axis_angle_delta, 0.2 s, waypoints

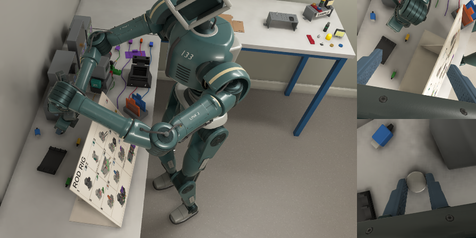R 576 -139 23, 32 -28 -90, -66 -75 0, 31. L 533 58 332, -16 -43 -89, -94 34 0, 106. Base. Camera 634 831 1226, -36 -53 -77, -89 45 10

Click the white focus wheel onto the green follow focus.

right position: 0.0 0.0 0.2; rotation: 0.65 0.12 0.75 0.1; gripper: 2.0
left position: 0.0 0.0 0.0
base: 0.0 0.0 0.0
